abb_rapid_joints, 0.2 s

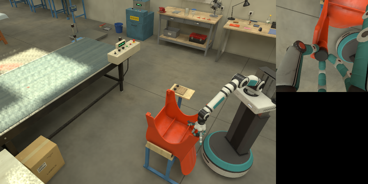R joints -17 59 66 0 55 -163, 709 202 492, 0 0 -100, -100 0 0, 30, tips 0 -25 147, 113 -36 129, 14 17 147, -13 18 147, -112 -36 129. Torso joints 805. Base. Camera 1503 1125 1840, -20 -76 -62, -97 25 0
MoveAbsJ [-17.1,59.0,65.7,0.2,55.2,-162.9], vmax, fine, tool0;
g_MoveTo 29.7;
Set_thumb [0.0,-24.8,146.8];
Set_index [112.8,-36.2,129.3];
Set_middle [13.7,16.7,147.3];
Set_ring [-12.5,18.2,147.0];
Set_little [-112.4,-36.5,129.4];
Set_torso [805.0];
Set_base [0.0,0.0,0.0];

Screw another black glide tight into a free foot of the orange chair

MoveAbsJ [-17.1,59.1,65.4,0.1,55.4,-143.0], vmax, fine, tool0;
g_MoveTo 13.8;
Set_thumb [0.0,-10.8,140.3];
Set_index [106.7,-34.7,134.9];
Set_middle [5.1,8.2,140.9];
Set_ring [-6.5,8.7,141.0];
Set_little [-106.2,-34.4,134.6];
Set_base [0.1,0.3,0.0];
